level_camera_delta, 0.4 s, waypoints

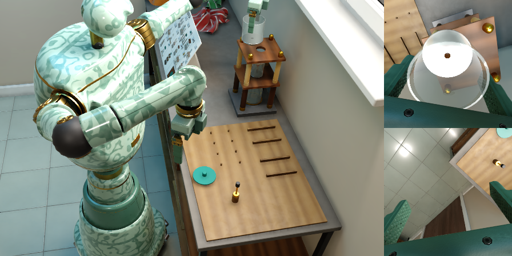R 14 817 767, 1 100 -1, 40 1 92, 110. L 275 863 1478, 1 100 0, 35 0 94, 89. Base. Camera 1314, 2 70 71, 100 -3 0

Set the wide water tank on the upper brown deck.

R500500500 L527506520500448500489 B500500500
